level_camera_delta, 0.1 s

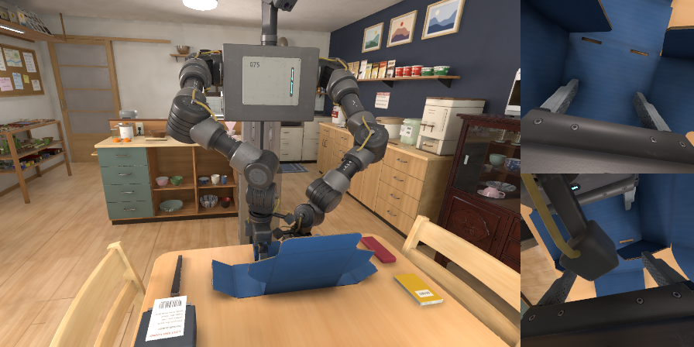R 6 479 687, -2 99 14, 18 14 -97, 110. L 87 562 709, -34 94 -6, -18 0 98, 92. Base. Camera 1290, 1 31 95, 100 -2 0

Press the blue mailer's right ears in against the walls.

R495510523509500502500 L501512501500500499500 B500500500
